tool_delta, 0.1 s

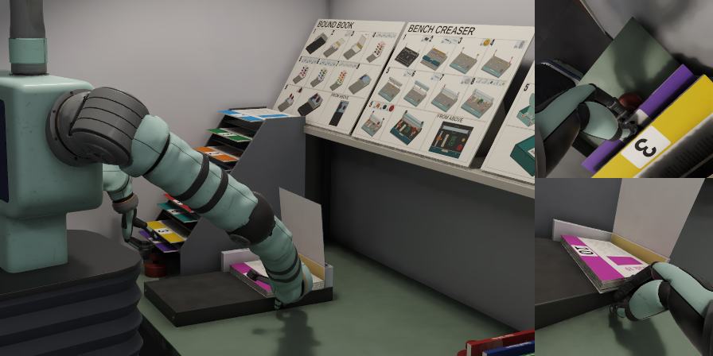R 30 662 1803, -32 81 48, 50 -29 82, 5, tips 13 30 105, 18 48 106, 3 48 105. L -293 595 2082, 76 53 37, 48 -85 23, 3, tips 13 -32 105, 17 -48 106, 3 -48 106. Base. Camera 1507, 0 20 98, 100 0 0

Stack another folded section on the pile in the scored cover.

R504502502500500500507t500500500i502515503m500500500 L501500500493500500497t501488495i500508497m501506497 B500500500
